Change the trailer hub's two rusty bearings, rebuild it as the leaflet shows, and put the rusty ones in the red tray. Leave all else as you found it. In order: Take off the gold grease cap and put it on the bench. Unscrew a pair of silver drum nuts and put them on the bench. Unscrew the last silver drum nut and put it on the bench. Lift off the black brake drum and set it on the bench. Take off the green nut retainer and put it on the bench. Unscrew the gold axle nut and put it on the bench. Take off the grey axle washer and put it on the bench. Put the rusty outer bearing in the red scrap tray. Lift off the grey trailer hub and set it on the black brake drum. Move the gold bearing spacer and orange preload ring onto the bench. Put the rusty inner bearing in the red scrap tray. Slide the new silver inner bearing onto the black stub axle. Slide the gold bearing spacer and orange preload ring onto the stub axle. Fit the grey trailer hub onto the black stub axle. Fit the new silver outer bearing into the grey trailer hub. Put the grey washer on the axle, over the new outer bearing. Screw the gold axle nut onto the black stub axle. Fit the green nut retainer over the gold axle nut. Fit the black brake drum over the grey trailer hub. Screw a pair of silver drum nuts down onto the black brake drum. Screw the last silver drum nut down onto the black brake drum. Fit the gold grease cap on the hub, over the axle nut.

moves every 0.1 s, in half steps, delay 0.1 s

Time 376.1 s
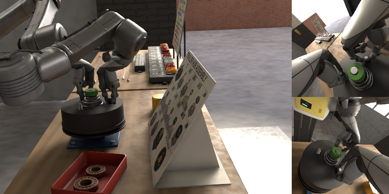C517 R468587528500600501434499575007t516534634i516568636m507547580r490544571e422548456 L447586540500600499456499410007t516466634i517432636m507453580r489457571e409503596

R496498499497504500500t502522492i504479492r500500497 L497498500500506500500t501481494i503519493m500500496r500500497
R497498500497544500500t502523491i504477490m500500496 L497498500500544500500t502477491i504524490r500500497
R497496500499588501500t502525491i504477491m500500497r500500497e479492406 L497498500500588500500t502478492m500500497r500500497
R497496497500614500500t502525491m500500497r500500497 L497498500500612500500t502477492m500500497r500500497e487516598
R496496499501610499500t503526491m500500497r500500497 L496498502499610499500t502479492i505525490m500500497r500500497
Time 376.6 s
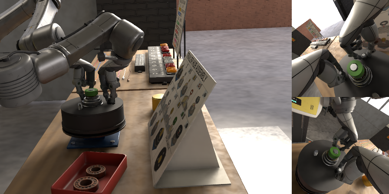C517 R468587528499600499455501589005t516535634i517565635m507547576r490544568e421548448 L447586540500600500434500425004t516463633i517434636m507453577r489456568e409504601

R493496502504572498500t503527490m500500497r500500497 L494498500499574499500t501480493m500500497r500499497
R489496503506530500500t503525491i503482493m500500497r500501497 Lt501481493i503527489m500500497r500499497
Rt503524492i502485494m500500497r500501497 Lt501480493i497522490m500500497r500499497
Rt503522492i502486494m500500497r500501497 Lt501484494i495508496m500500497r500499497
Rt503521493i502487495m500500497 Lt501487495i494503499m500500497
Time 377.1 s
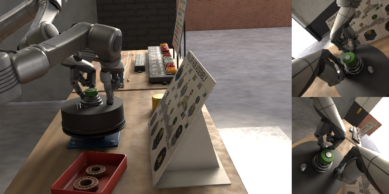C517 R469587526500600501506499600004t516534635i518562635m507547572r490545563e415543433 L447586539500600501405500468000t517457632i526450631m507453572r489455563e406507615

Rt503520493i502488496m500501497r499501498 Lt500490496m500499497r500499498
R494496506499500499500t503521493i503486495 L494496506499500499500t499506502i498489504m500500507r500501507 B500500500
Rt503521493i502486495m500501499r499501499 Li497489504
Rt503522493r500501500 L496498507i497489503
Rt503521493 Li497490503m500500505r500501505
